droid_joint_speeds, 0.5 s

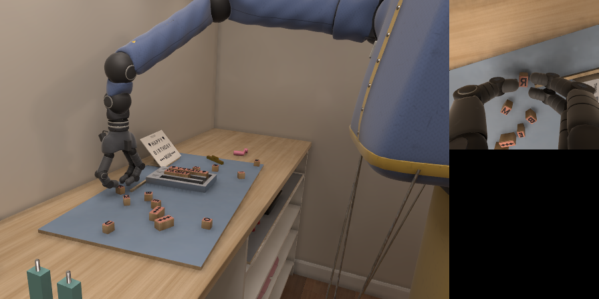R joints 98 14 -125 84 -57 11 -85, 837 -34 38, 0 1 -100, -41 -91 -1, 17, tips 0 -21 159, 15 19 161, -15 19 160. Torso joints 802. Base. Camera 328 868 455, 19 -94 -28, -98 -21 5

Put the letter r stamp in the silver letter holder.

[-0.01, 0.00, 0.00, -0.01, 0.01, 0.00, 0.00, 0.95, 0.000, 0.010, 0.000, 0.000, -0.012, -0.002, 0.000, -0.010, 0.000, 0.000, 0.000, 0.000, 0.000]
